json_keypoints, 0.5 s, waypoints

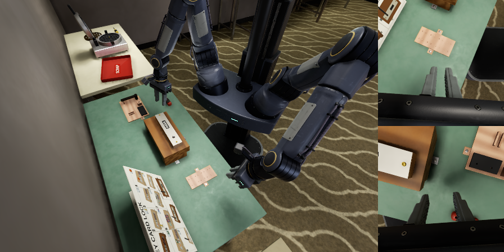R 303 -314 113, 16 0 -99, -6 -100 -1, 42. L 467 192 152, -3 -50 -86, -100 7 0, 13. Base. Camera 805 263 783, -51 -40 -76, -60 80 -1
{"right": {"points": [283.4, -313.3, 231.1, 304.5, -282.7, 112.9, 300.8, -344.3, 112.4]}, "left": {"points": [471.0, 252.7, 256.0, 450.5, 193.5, 152.4, 483.9, 191.2, 152.4]}, "base": [0.0, 0.0, 0.000]}

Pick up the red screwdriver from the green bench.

{"right": {"points": [221.6, -371.8, 204.8, 235.5, -325.1, 90.8, 268.9, -377.1, 90.4]}, "left": {"points": [471.0, 252.2, 256.1, 450.5, 193.1, 152.4, 483.9, 190.8, 152.5]}, "base": [-0.2, 0.1, 0.000]}
